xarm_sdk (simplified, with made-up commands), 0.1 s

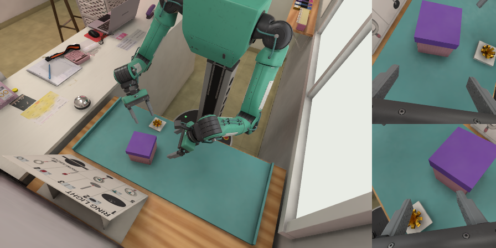R 521 -119 147, 25 60 -76, 92 -39 -1, 71. L 577 83 175, 20 -57 -80, -94 -33 0, 110. Base. Camera 924 301 900, -52 -26 -82, -52 85 6
right.set_servo_cartesian([520.8, -119.5, 146.5, -179.2, -40.7, 66.4])
right.set_gripper_position(548)
left.set_servo_cartesian([576.9, 83.0, 174.7, 180.0, -37.0, -70.7])
left.set_gripper_position(850)
base.move(0.0, 0.0, 0.0)

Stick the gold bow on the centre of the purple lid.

right.set_servo_cartesian([492.0, -115.0, 145.9, -179.4, -39.1, 57.5])
right.set_gripper_position(494)
left.set_servo_cartesian([574.4, 91.0, 175.8, 179.8, -36.8, -70.8])
base.move(0.1, 0.0, 0.0)
